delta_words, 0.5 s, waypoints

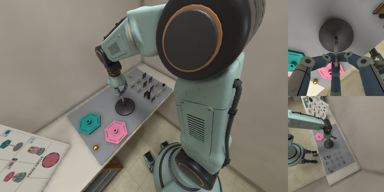R -143 461 365, 0 100 0, 85 0 -53, 6, tips 0 -11 146, 10 6 146, -10 5 146. Base. Camera 1498, 0 81 59, 100 0 0

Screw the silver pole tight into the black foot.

R up 1 ccw 8 open 12t500493500i506504500m494504500 B500500500
